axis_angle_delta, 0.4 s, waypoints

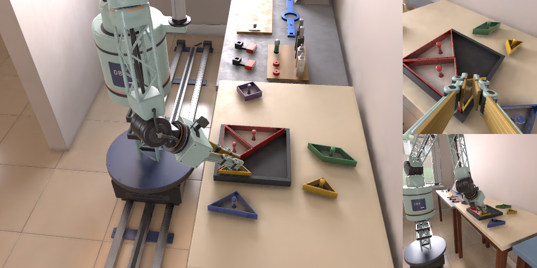R 556 487 70, -36 62 -70, 86 51 0, 14. Camera 1414 556 1015, -71 -14 -69, -16 99 -4

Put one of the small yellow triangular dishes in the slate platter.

position: 0.0 0.0 -0.1; rotation: -0.30 0.55 0.78 0.1; gripper: 3.6
